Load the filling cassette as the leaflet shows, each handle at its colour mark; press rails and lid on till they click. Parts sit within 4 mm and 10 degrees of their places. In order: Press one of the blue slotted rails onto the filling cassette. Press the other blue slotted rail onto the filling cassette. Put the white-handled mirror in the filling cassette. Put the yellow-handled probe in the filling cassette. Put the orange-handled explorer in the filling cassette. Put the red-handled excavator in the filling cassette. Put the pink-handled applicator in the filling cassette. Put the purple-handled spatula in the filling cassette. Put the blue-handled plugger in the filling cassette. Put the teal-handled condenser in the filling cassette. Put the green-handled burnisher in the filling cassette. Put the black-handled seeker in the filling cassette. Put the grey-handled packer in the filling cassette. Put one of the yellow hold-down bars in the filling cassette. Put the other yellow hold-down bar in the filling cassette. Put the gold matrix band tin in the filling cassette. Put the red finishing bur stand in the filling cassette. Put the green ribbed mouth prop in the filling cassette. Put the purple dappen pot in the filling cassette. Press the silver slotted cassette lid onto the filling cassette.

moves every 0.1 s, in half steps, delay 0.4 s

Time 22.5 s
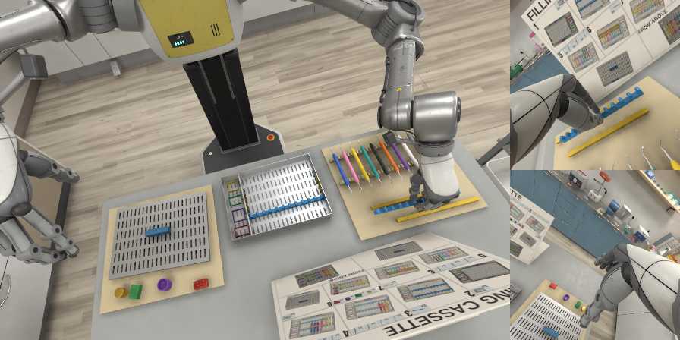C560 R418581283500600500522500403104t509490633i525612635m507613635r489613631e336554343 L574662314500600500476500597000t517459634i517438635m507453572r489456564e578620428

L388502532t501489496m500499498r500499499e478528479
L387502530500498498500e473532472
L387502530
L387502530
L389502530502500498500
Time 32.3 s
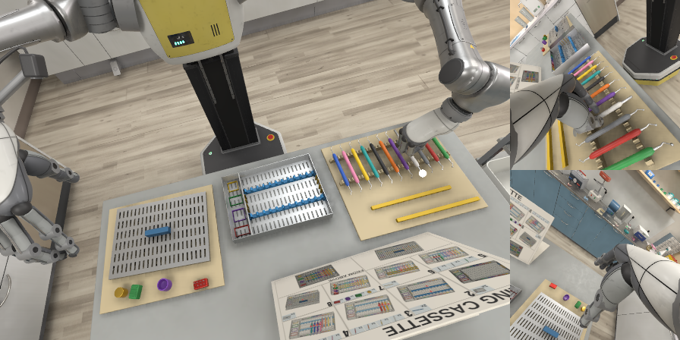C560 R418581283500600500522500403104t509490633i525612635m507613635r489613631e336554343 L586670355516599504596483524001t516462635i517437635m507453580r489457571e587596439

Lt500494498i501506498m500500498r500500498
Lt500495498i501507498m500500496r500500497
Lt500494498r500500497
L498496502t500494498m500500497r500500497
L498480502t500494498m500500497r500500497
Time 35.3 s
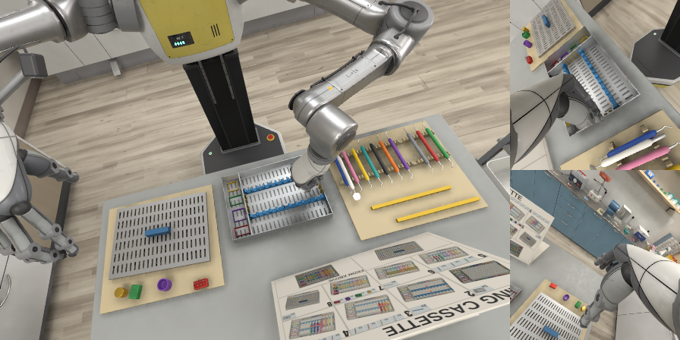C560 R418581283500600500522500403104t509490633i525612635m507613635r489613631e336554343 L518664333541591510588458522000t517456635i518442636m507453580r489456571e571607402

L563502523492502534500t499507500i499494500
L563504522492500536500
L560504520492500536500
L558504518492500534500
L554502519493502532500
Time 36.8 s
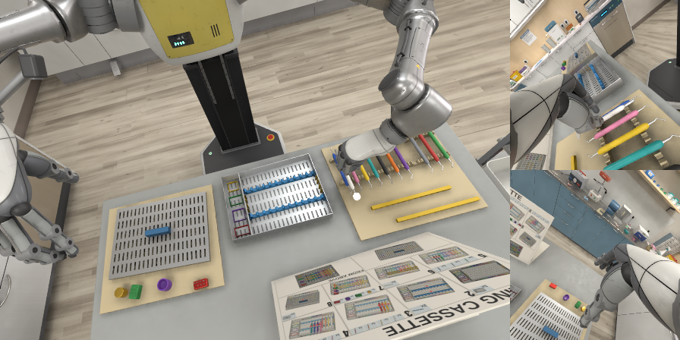C560 R418581282500600500522500403104t509490633i525612635m507613635r489613631e336554343 L540663340494600497597507523001t516462635i517437636m507453580r489456571e583606429

L496526501499500504500t500496500i500503500
L494516501t501494500i501505500
Lt501495500i500502500
Lt500497499i500504499
Lt501494497i501507497m500500497r500500497
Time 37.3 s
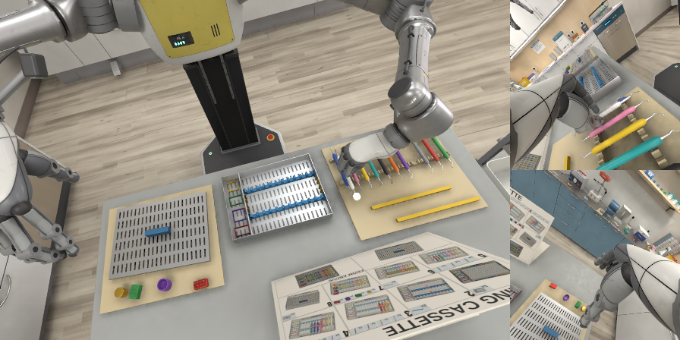C560 R418581283500600500522500403104t509490633i525612635m507613635r489613631e336554343 L540669340484598494596517521000t517461634i517437636m507453580r489456571e582612431

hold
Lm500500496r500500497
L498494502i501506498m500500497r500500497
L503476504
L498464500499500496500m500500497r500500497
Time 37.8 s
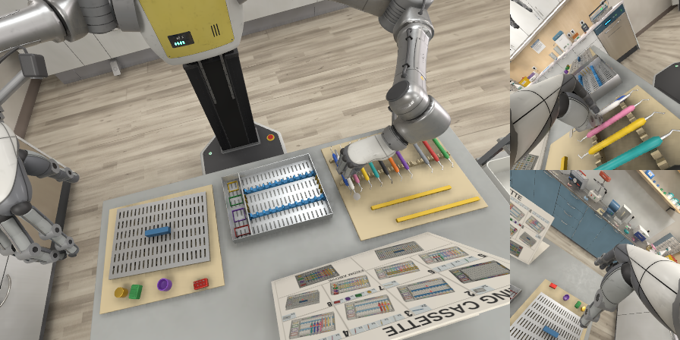C560 R418581282500600500522500403104t509490633i525612635m507613635r489613631e336554343 L540670340484598494596517522000t517460634i517438636m507453578r489456569e582612431

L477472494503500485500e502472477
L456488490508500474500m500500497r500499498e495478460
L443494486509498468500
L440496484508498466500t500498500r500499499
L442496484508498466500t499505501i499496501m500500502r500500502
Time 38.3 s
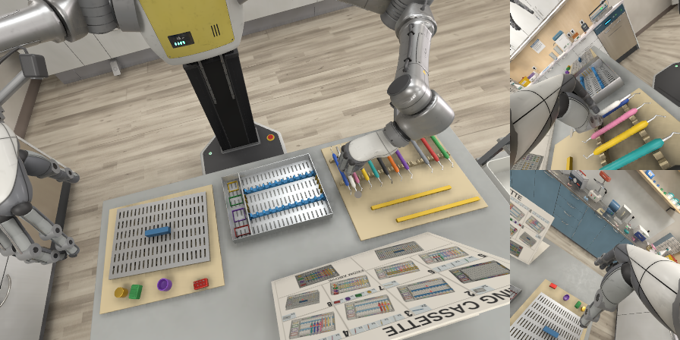C560 R418581283500600500522500403104t509490633i525612635m507613635r489613631e336554343 L538665339490599496597510522000t517457633i518442634m507453573r489456565e583608430

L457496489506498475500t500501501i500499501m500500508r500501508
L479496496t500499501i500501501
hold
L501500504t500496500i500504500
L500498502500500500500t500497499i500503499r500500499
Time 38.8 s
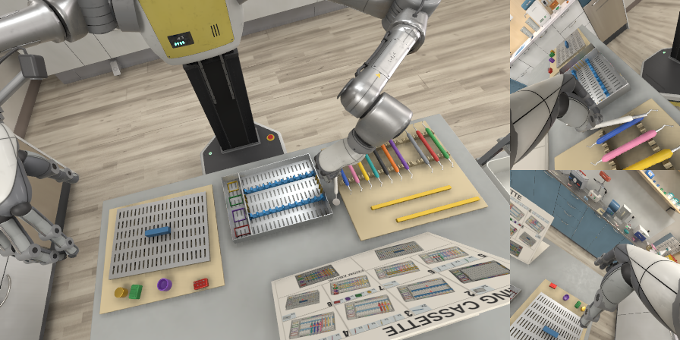C560 R418581282500600500522500403104t509490633i525612635m507613635r489613631e336554343 L527665336516599503596484523000t517459634i517440635m507453575r489456567e579606417

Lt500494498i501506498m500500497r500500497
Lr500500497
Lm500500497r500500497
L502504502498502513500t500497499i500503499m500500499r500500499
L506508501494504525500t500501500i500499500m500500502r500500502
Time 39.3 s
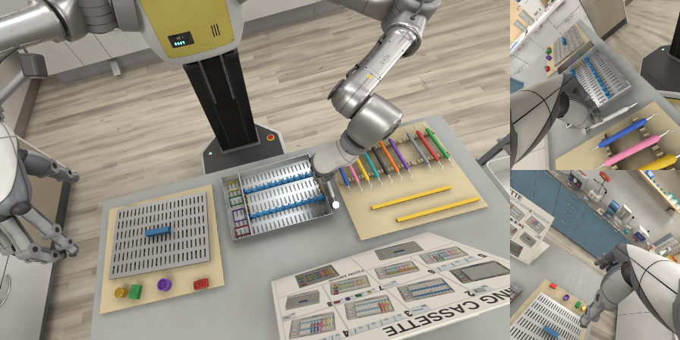C560 R418581283500600500522500403104t509490633i525612635m507613635r489613631e336554343 L526664335517599503596483523000t517456634i518443635m507453579r489456570e579606416

L510512500491504532500t500503500i500497500m500500503r500500503
L512514500494504534500m500500503r500500503
L510516500494504534500t500502500
L508516499493504532500
L506518499495504527500
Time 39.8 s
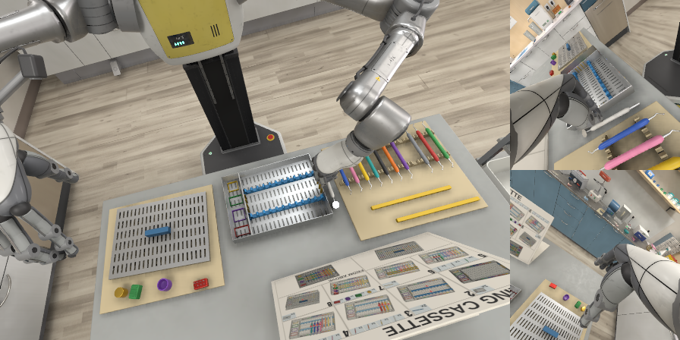C560 R418581283500600500522500403104t509490633i525612635m507613635r489613631e336554343 L527667335499600499598501521000t517458634i518441635m507453579r489456570e579609420

L504520501496504523500
L502524502
L500524500499502504500
L500518502
L500510502500500500500
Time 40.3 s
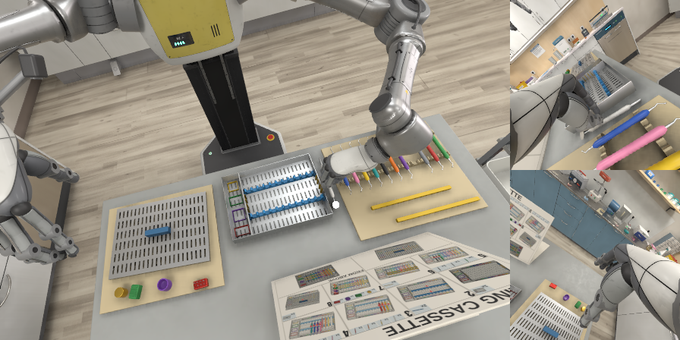C560 R418581282500600500522500403104t509490633i525612635m507613635r489613631e336554343 L528671334476597495595524517000t517459634i518440635m507453580r489456571e578617423

L499504496
L500500488
L503500483
L505500481
L505500481t499502501i499500500
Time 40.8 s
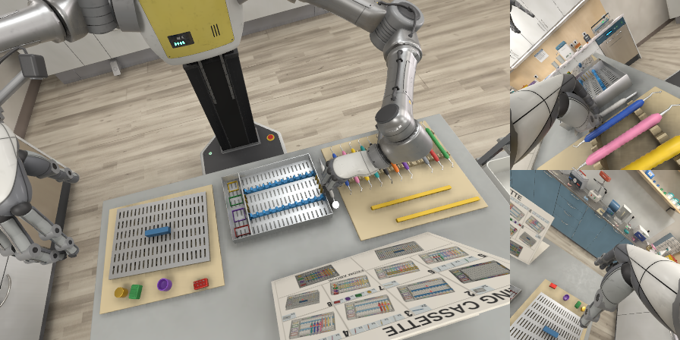C560 R418581283500600500522500403104t509490633i525612635m507613635r489613631e336554343 L528675334474596495595527517000t517459634i518440635m507453580r489456571e576620422

L505500483
L505500485t499503501
L503500483i500501500
L503500481
L501500484
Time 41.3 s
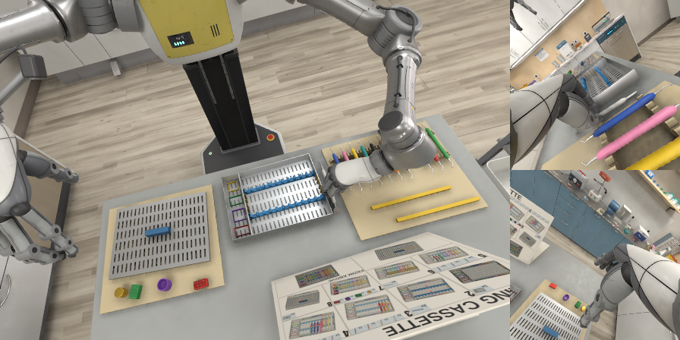C560 R418581282500600500522500403104t509490633i525612635m507613635r489613631e336554343 L530675328474596495595527517000t517458634i517439636m507453580r489456571e574621418

L500500490t500503500
hold
hold
hold
Li500501499
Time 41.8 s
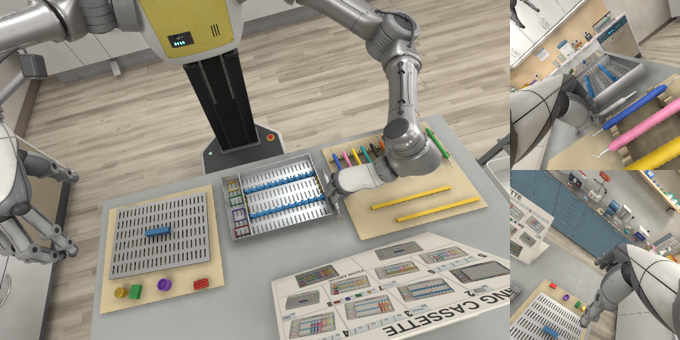C560 R418581282500600500522500403104t509490633i525612635m507613635r489613631e336554343 L530675325474596495595527517000t517459634i517439636m507453580r489456571e572621414

L502500498
L505500483e490494475
L507498470t499500500i500502499
L508498464t500496499i501505499m500500497r500500497
L508498464
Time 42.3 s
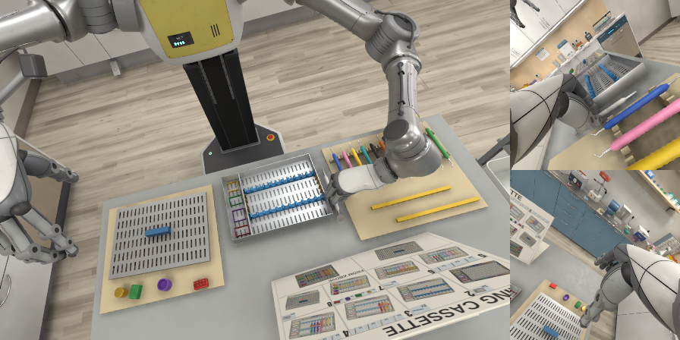C560 R418581283500600500522500403104t509490633i525612635m507613635r489613631e336554343 L531675324474596495595527517000t517459634i517440635m507453580r489456571e572621413

L506498464t500496499m500500496r500500497
L506498464t500496499m500500497r500500497
L506498466t500496499i500504499m500500497r500500497
L506500466t500496499m500500497r500500497
L501498469t500497499m500500497r500499498
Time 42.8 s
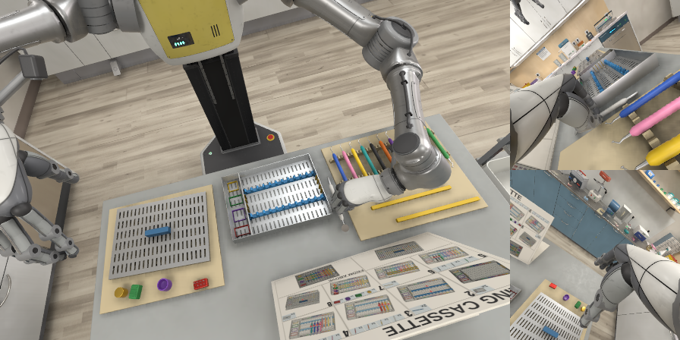C560 R418581282500600500522500403104t509490633i525612635m507613635r489613631e336554343 L533675315473596495595527517000t517458634i518442635m507453577r489456568e567620404

L496498474t500499500i501502499
L493500481i500501499m500500501r500499500
L489500486t499500500r500500502
L488498488i500501500m500500503
L488500490t500498499i501503499
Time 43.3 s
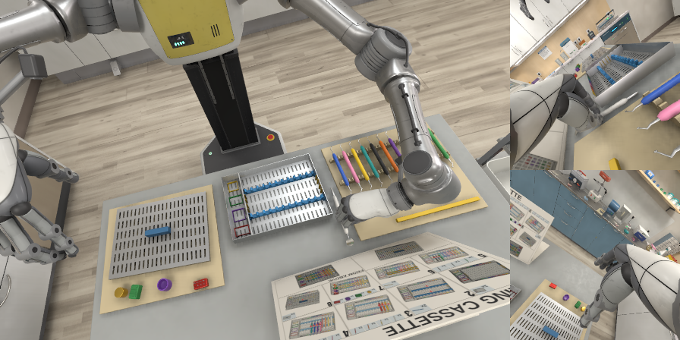C560 R418581282500600500522500403104t509490633i525612635m507613635r489613631e336554343 L534675306473596495595527517000t517458634i518442635m507452572r489455564e561618394

L493500495t500497499i501504499m499500500
L496496501i500503499m500500499r500500499
L498492502t500497499i500504499m500500498
L498482502499498496500m500500498r500500498
L495466505502496487500t500497499i500502499
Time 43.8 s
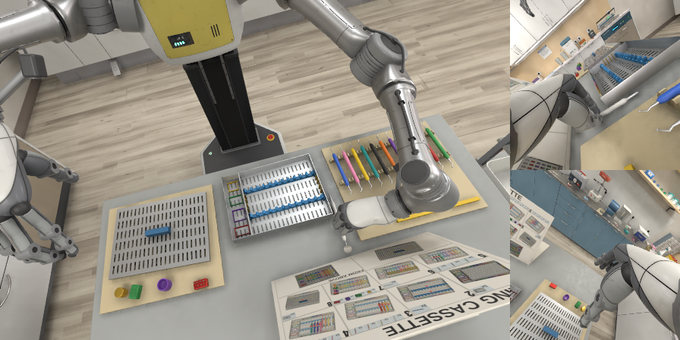C560 R418581282500600500522500403104t509490633i525612635m507613635r489613631e336554343 L532675303474596495595527517000t517458634i518442635m507453575r489455566e558618391

L492454510504496479500t499502501i499496501m500501505r500501505e522470510
L488448512506494475500m500500506r500501506e524462508
L488448512506494475500m500500506r500501506e521456504
L490452510504494477500e514464500
L491462508503496481500e506474497
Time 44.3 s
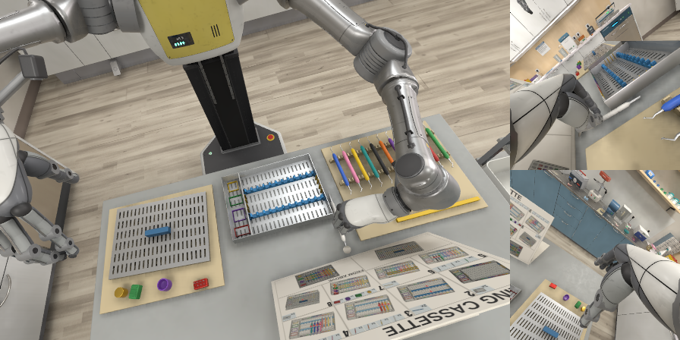C560 R418581282500600500522500403104t509490633i525612635m507613635r489613631e336554343 L531670303482598497596518519000t517457634i518443635m507453574r490456566e562615393

L495480505e499488494
hold
L500498502500500500500
hold
Lt500501500i500498500
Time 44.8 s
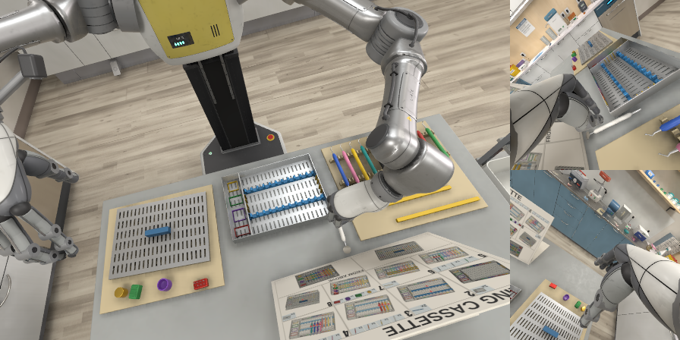C560 R418581282500600500522500403104t509490633i525612635m507613635r489613631e336554343 L530660305500600499597500523000t517459634i517440636m507453580r490457571e566606395

Lt498509502i499489502
Lt495526503i498474503
Lt494535502i498463501
Lt495534498i499467498
Lt497523497i501481498
Lt498517496i501486497
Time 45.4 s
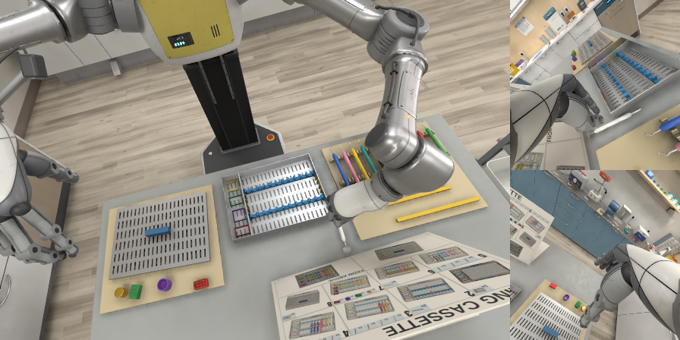C560 R418581283500600500522500403104t509490633i525612635m507613635r489613631e336554343 L530660305500600500597500523013t515469637i516428638m507453580r490457571e566606395

Li501491498
hold
Lt500497500i500503500
L498500502t501493501i500507501
L498502502t502490500i500509500
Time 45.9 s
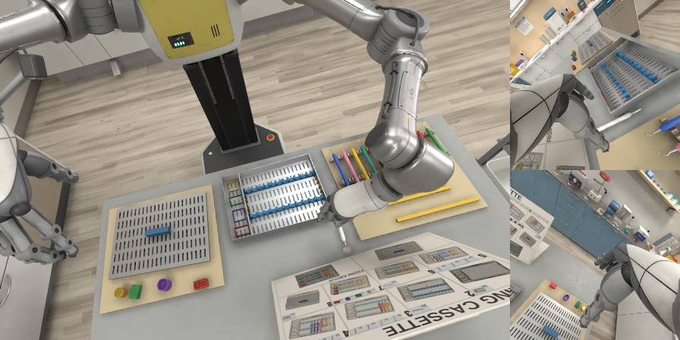C560 R418581282500600500522500403104t509490633i525612635m507613635r489613631e336554343 L530660305500600500597500523072t509509633i516390635m507453580r490457571e566606395

L498504502t502490500i500505499
L500502502t502490499i500504498
L500502502t502490497i500505499
L500504502t502490493i499508496
L498504502t503490491i500509493
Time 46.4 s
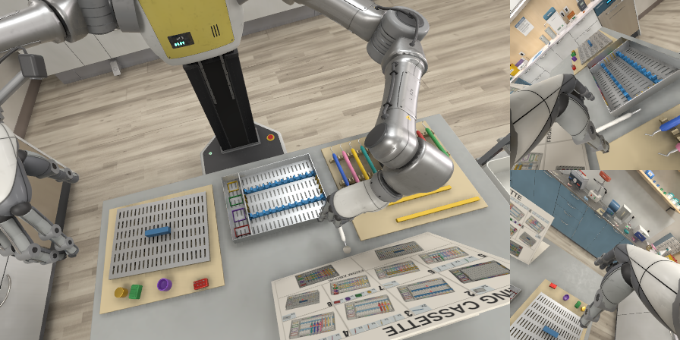C560 R418581282500600500522500403104t509490633i525612635m507613635r489613631e336554343 L530660305500600500597500523056t510499634i516401636m507453580r490457571e566607395

L498504502t502490491i500510490
L498504502500502500500t502490495i501509492
L500506502t502492498i501509495
L500506502i501509499
L500506502i501510500
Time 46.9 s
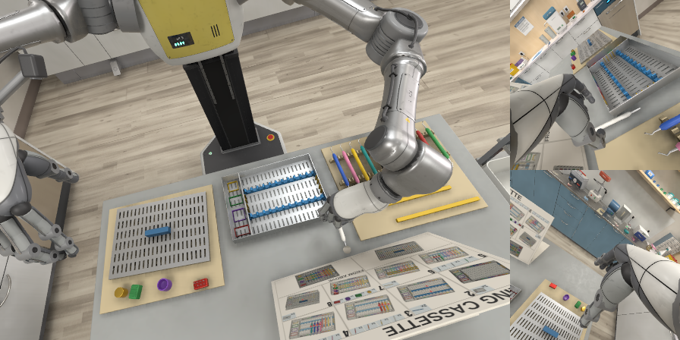C560 R418581282500600500522500403104t509490633i525612635m507613635r489613631e336554343 L530662305500600500597500523033t514482624i516414628m507453580r490457571e566607395

L498506502t500498500i500505500
L498506502t500497500i500505500
L498506502t500497500i500503500
L500506502500502500500t501496500
L500506502t500498500
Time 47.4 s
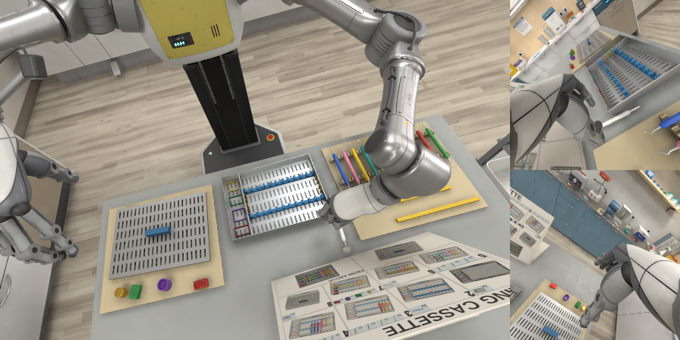C560 R418581282500600500522500403104t509490633i525612635m507613635r489613631e336554343 L530664305500600500597500523019t516475622i518427624m507453580r490457571e565608394

L498504502t500497499i501504498m500500499r500500499
L498504502t500499500i500501500m500500501r499500500
L500504502i500501500m500500501
L500504502t500497500i500503500m500500499r500500499
L500504502t500498500i500499500m500499500r501500500
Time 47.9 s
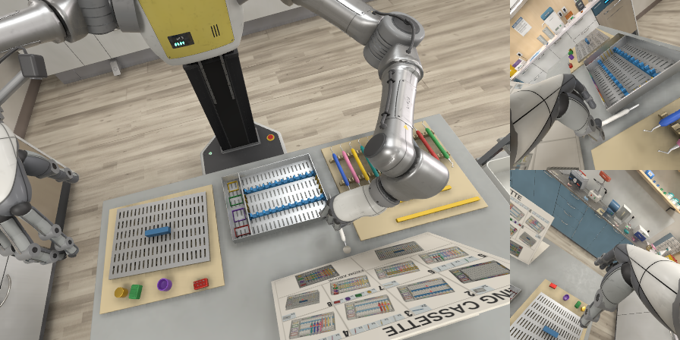C560 R418581282500600500522500403104t509490633i525612635m507613635r489613631e336554343 L530666305500600500598500522013t516470622i518430624m507453580r490457571e565609394

Lm500500501
L500502502m500500501r500500501
L498502502
L498502502
L498500502500502500500
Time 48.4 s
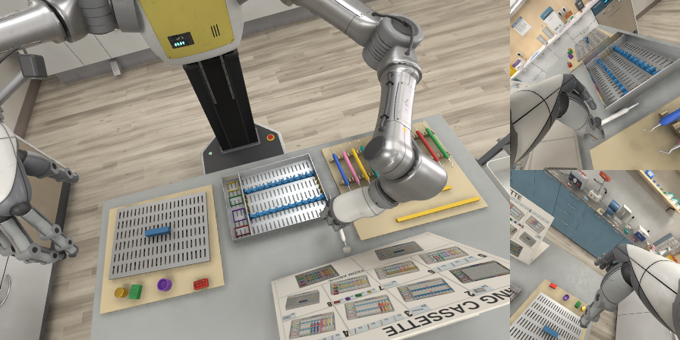C560 R418581282500600500522500403104t509490633i525612635m507613635r489613631e336554343 L530667305500600500598500522009t517467622i518431624m507453580r490457571e564610394

hold
hold
hold
hold
hold
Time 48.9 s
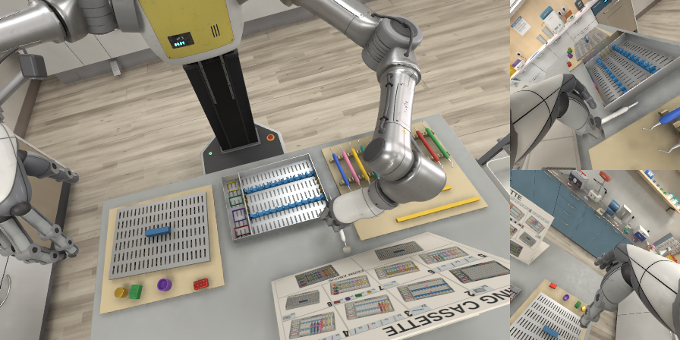C560 R418581282500600500522500403104t509490633i525612635m507613635r489613631e336554343 L530668305500600500598500521010t517467622i518431624m507453580r489457572e564610393

L498498502
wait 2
L498500502
L498504502
L498508502
L498510502
L498510502
L500510502
L500508502
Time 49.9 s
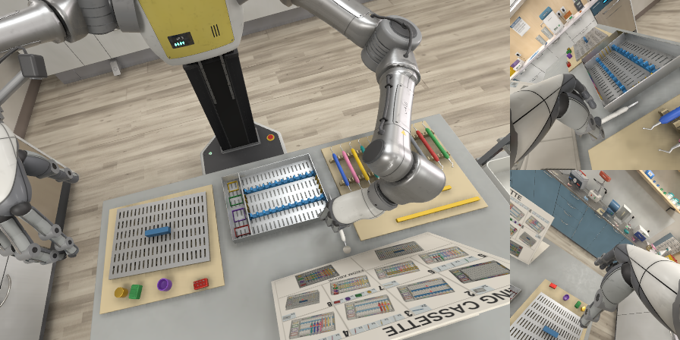C560 R418581282500600500522500403104t509490633i525612635m507613635r489613631e336554343 L530669305500600500598500521010t517467622i518431624m507453580r489457572e564611393

L498508502
L498510502
L500510502
L500510502
L498510502
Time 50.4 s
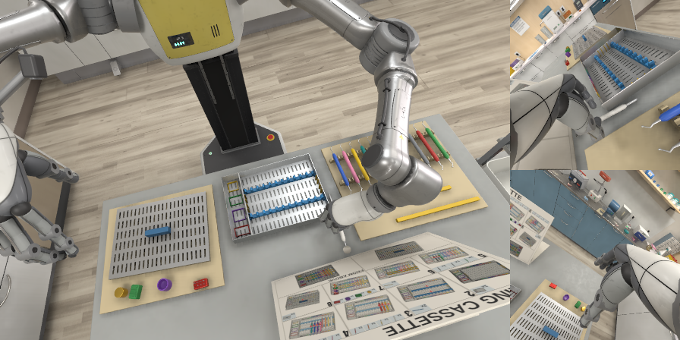C560 R418581282500600500522500403104t509490633i525612635m507613635r489613631e336554343 L530673305500600500598500521010t517467622i518431624m507453580r489457572e563613393

L499510504
L498510502
L500510502
L500510502
L498508502
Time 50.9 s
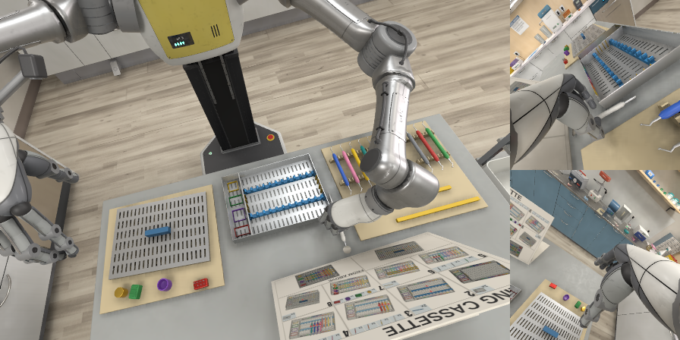C560 R418581282500600500522500403104t509490633i525612635m507613635r489613631e336554343 L530676305500600500598500521010t517467622i518431624m507453580r489457572e562614393

hold
hold
hold
hold
L500500502
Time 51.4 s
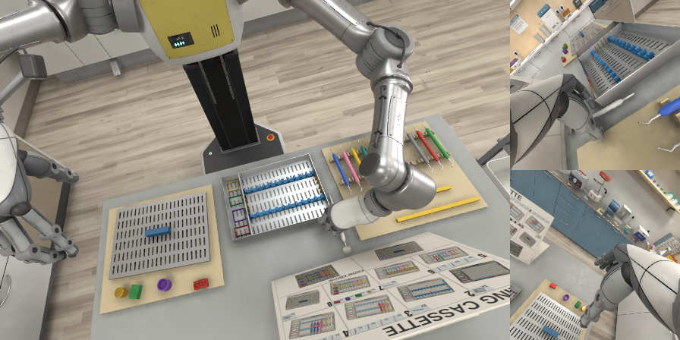C560 R418581282500600500522500403104t509490633i525612635m507613635r489613631e336554343 L530678305500600500598500521010t517467622i518431624m507453580r489457572e561615393

L500502502
L498502502
L498500502
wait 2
Lt500498500i500503500
Lt500496500i500505500
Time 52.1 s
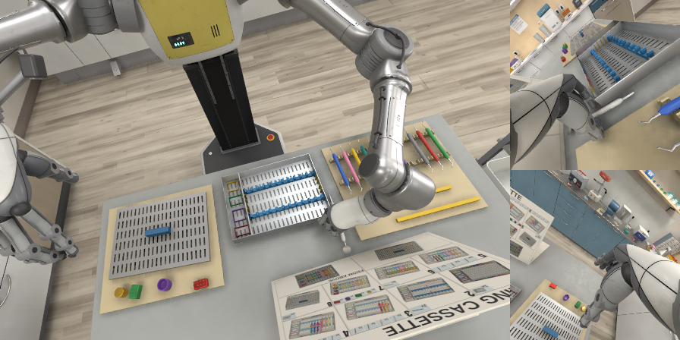C560 R418581282500600500522500403104t509490633i525612635m507613635r489613631e336554343 L530679305500600500598500521010t517467622i518431624m507453580r489457572e561616393

Lt501496500
Lt501496500i501505500
Lt501496500i501505500
Lt501496500i501505500
Lt500496500i500505500
Lt500499500i500502499
L501502504t500496498i500504497m500500498r500499497
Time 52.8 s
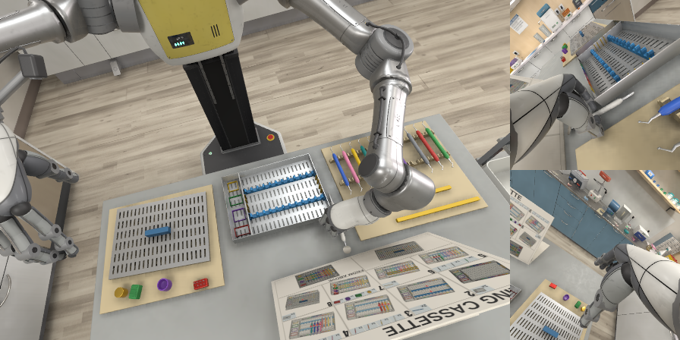C560 R418581282500600500522500403104t509490633i525612635m507613635r489613631e336554343 L530679305500600500598500521002t518463622i519436624m507453580r489457572e561616393

Lt500496498i501504497m500500496r500500497
Lt500495498i501505498r500500497
L498500502t500495499m500500497r500500497
Lt500495499m500500497r500500497
Lt500495499m500500497r500500497
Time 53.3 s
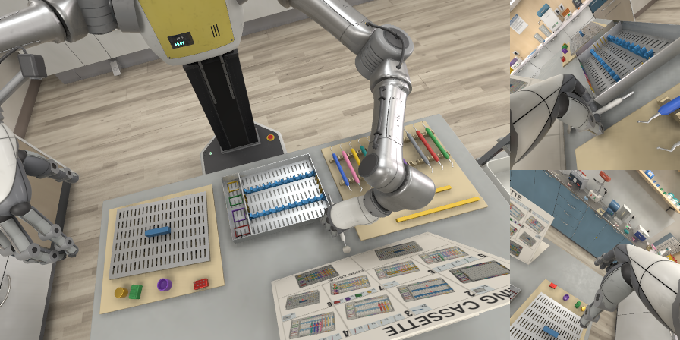C560 R418581282500600500522500403104t509490633i525612635m507613635r489613631e336554343 L530679305500600500598500521000t518460622i519439623m507453577r489456569e561616393

Lt500495499m500500497r500499497
Lm500500497r500499497
hold
Lt500495498m500499498r500499498
hold
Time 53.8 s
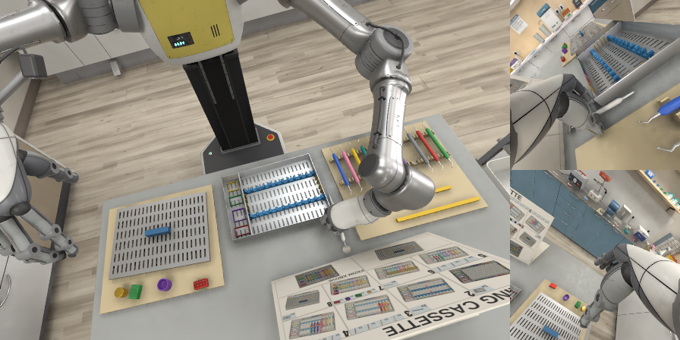C560 R418581283500600500522500403104t509490633i525612635m507613635r489613631e336554343 L530679305500600500598500521000t518460622i519440623m507453573r489456564e561616393

L498496502
L498488502
L500482502
L500478502
L499478504
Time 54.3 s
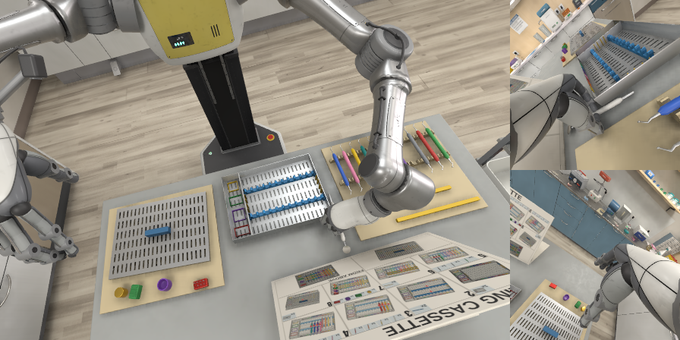C560 R418581282500600500522500403104t509490633i525612635m507613635r489613631e336554343 L530679305500600500598500521000t518460622i519440624m507452570r489455562e561616393

L498474502
L498468502
L498462502
L499466504
L500480502
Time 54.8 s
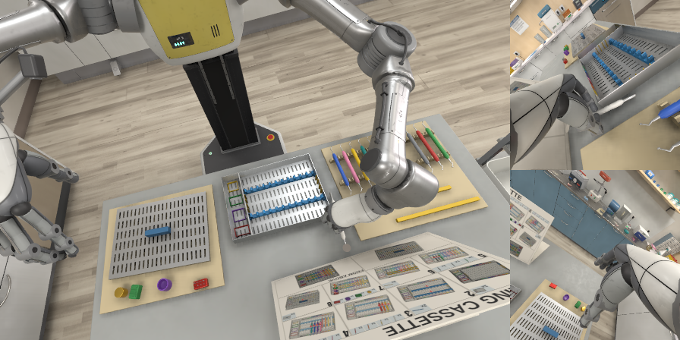C560 R418581283500600500522500403104t509490633i525612635m507613635r489613631e336554343 L530674305500600500598500521000t518460622i519440623m507452570r489455562e562614393

hold
hold
hold
L481486518500498500500
L461476535500494500500
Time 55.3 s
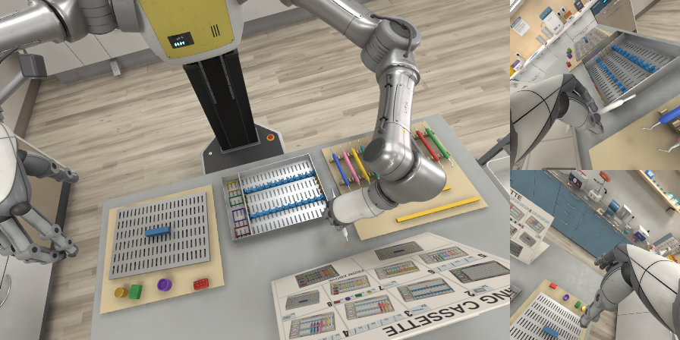C560 R418581283500600500522500403104t509490633i525612635m507613635r489613631e336554343 L530668305500600500598500521000t518460622i519440623m507452570r489455562e564611394

L449480545500492500500
L446492550500492500500
L442498551500492500500e517506527
L442500551502492502500e514504524
L442500551502492502500
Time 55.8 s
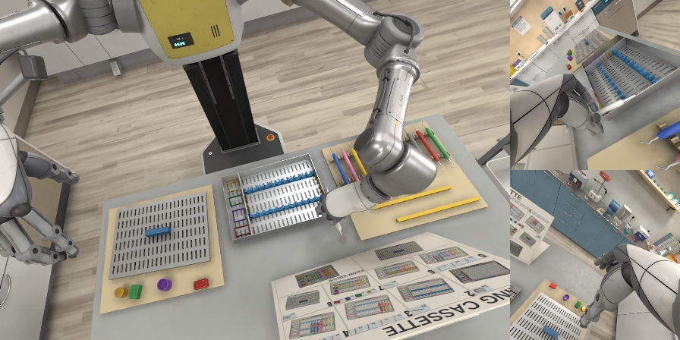C560 R418581283500600500522500403104t509490633i525612635m507613635r489613631e336554343 L522665311500600500597500525000t518460622i519440623m507452570r489455562e567611398

L444502550500492502500
L449508545500492500500
L456516538500494502500
L474512523
L490504510
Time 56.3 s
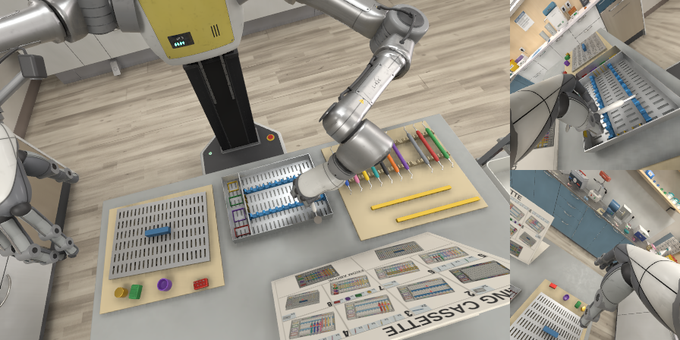C560 R418581282500600500522500403104t509490633i525612635m507613635r489613631e336554343 L508665324500600500595500532000t518460622i519440623m507452570r489455562e572613406

hold
hold
L502510502498500513500
L504522501496498523500
L507528503493498530500
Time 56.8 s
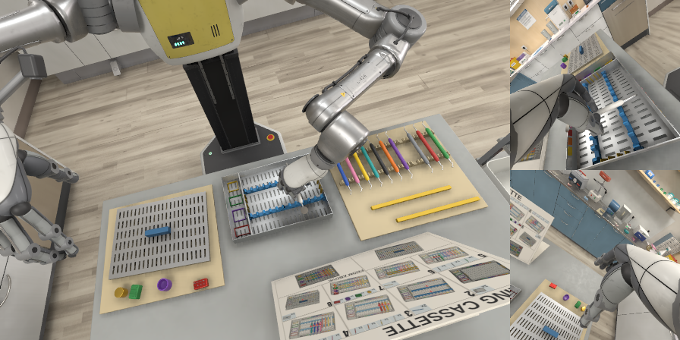C560 R418581282500600500522500403104t509490633i525612635m507613635r489613631e336554343 L503668328500600501594500534000t518460622i519440623m507452570r489455562e572615409

L505526503493498530500t500496499i500503499
L503522504495500519500t500499500i500501500
L500516502t500501500i500499500
hold
Lt500502500i500499500
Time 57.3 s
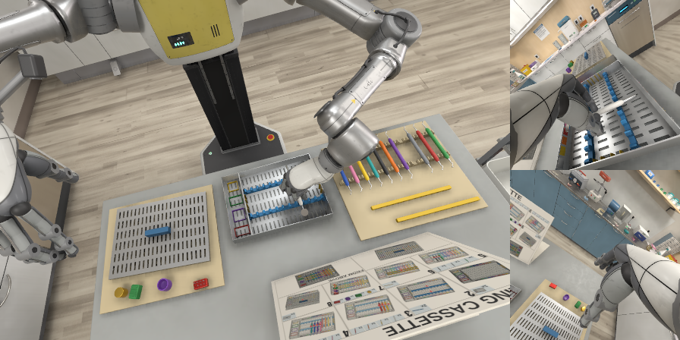C560 R418581283500600500522500403104t509490633i525612635m507613635r489613631e336554343 L503673327481598497592519535000t518460622i519440623m507452570r489455562e573622415

Li500498500
L500494502t499504500i499495500m500500502r500501503
Lt499505500i499494500m500501506r500501506
L498490502500502498500i499495500m500500507r500502507
L495472505502506487500m499499504r500501506
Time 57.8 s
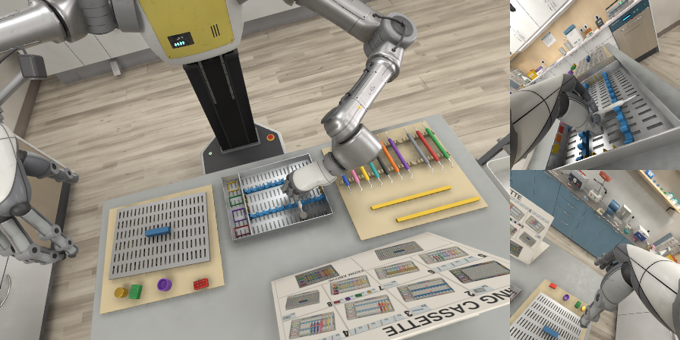C560 R418581282500600500522500403104t509490633i525612635m507613635r489613631e336554343 L503675327478597496591522534000t518462622i519439624m507452570r489455562e572624416

L493452505504512475500m500500502
L491444506503516469500m500500502r500500502
L489448508503516471500m500500502
L493468505503510481500m500500502
L498486502
